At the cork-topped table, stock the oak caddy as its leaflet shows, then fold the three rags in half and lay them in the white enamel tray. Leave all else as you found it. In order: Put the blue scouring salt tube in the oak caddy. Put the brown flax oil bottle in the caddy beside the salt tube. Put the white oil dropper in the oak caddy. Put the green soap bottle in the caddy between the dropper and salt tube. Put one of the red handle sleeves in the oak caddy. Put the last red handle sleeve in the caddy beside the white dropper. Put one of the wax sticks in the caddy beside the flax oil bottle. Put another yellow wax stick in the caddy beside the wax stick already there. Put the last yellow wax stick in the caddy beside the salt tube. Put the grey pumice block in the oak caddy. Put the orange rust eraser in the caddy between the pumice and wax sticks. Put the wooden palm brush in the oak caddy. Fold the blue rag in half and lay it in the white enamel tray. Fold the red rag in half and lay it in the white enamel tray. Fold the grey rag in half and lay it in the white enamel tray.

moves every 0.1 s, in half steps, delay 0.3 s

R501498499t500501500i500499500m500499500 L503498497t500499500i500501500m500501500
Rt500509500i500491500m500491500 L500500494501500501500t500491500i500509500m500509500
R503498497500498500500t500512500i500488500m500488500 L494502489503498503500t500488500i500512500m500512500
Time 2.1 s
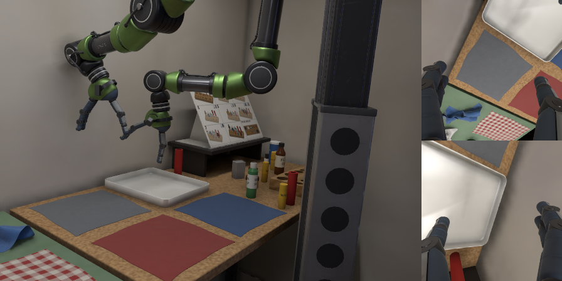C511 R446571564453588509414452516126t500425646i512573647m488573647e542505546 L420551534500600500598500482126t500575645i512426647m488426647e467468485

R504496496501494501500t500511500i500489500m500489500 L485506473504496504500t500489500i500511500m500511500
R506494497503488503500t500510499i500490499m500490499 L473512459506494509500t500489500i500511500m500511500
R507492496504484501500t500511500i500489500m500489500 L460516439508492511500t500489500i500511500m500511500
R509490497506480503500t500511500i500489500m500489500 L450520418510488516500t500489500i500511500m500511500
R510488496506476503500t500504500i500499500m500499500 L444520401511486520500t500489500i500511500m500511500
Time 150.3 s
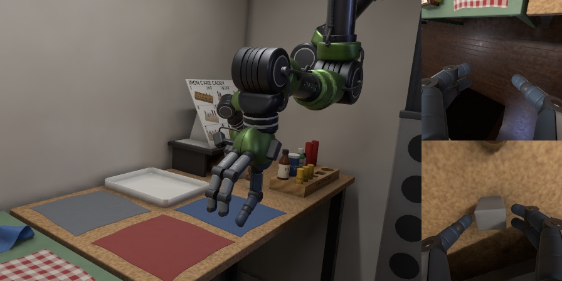C511 R535592613500600500412500453058t500461646i512537647m488537647e582487571 L512557392467586460554552566060t500539645i512462646m488462646e575504469

Rt500505500i500495500m500495500
Rt500505500i500495500m500495500
Rt500505500i500495500m500495500
Rt500505500i500495500m500495500
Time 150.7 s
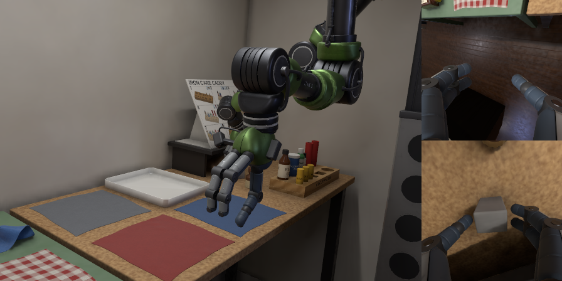C511 R535592613500600500412500453053t500464646i512534647m488534647e582487571 L512557392467586460554552566060t500539645i512462646m488462646e575504469

Rt500505500i500494500m500495500
Rt500506500i500494500m500495500
Rt500501500i500499500m500495500
Rt500504499i500497499m500498499
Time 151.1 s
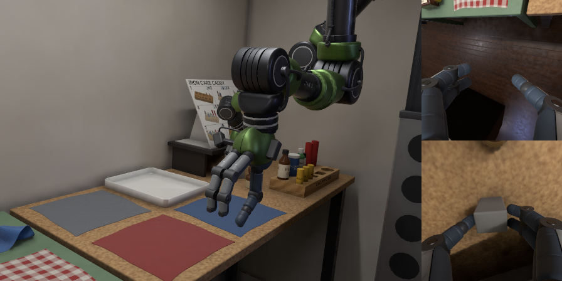C511 R535592613500600500412500453042t500470646i512529647m488529647e582487571 L512557392467586460554552566060t500539645i512462646m488462646e575504469

Rt500509497i500493498m500494498
Rt500514496i500489497m500491498
Rt500514496m500490498
Ri500489497
Rm500489497
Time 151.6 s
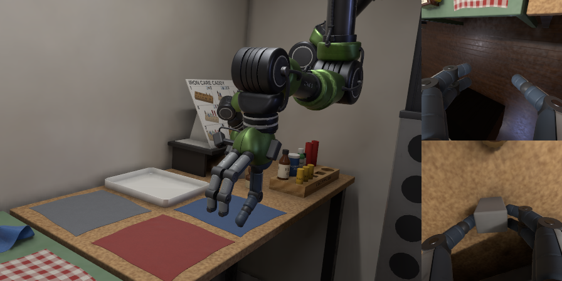C511 R535592613500600500412500453039t500471645i512528647m488528646e582487571 L512557392467586460554552566060t500539645i512462646m488462646e575504469

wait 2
R501492499
R501484499
R503470497
R506454497
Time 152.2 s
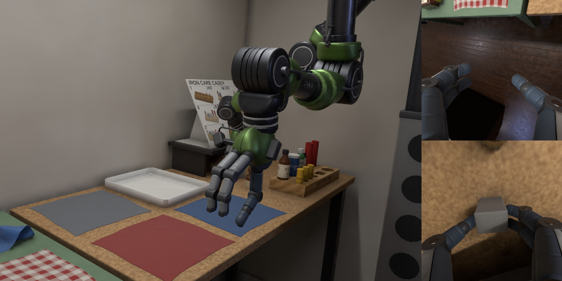C511 R535592613500600500412500453039t500472645i512528647m488528646e582487571 L512557392467586460554552566060t500539645i512462646m488462646e575504469

R506434497
R510418496
R520410497
R533412499
